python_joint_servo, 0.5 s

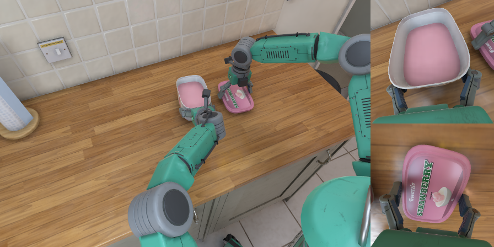R joints 133 33 24 81 -45 -65 46, 579 -411 16, -1 0 -100, -49 -87 1, 111. L joints 113 -17 59 68 -115 -39 84, 622 -228 39, 71 -40 -58, -49 -87 0, 100. Torso joints 224. Base. Camera 204 216 792, 42 -40 -81, -68 -73 0
right.servo_j([2.328, 0.568, 0.416, 1.422, -0.779, -1.138, 0.805])
right.gripper.move(0.111)
left.servo_j([1.969, -0.304, 1.034, 1.191, -2.013, -0.675, 1.466])
left.gripper.move(0.100)
torso.move(0.224)
base.move(0.000, 0.000, 0.000)

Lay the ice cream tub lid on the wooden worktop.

right.servo_j([2.317, 0.570, 0.409, 1.434, -0.785, -1.106, 0.810])
right.gripper.move(0.116)
left.servo_j([1.969, -0.303, 1.034, 1.189, -2.009, -0.673, 1.459])
left.gripper.move(0.112)
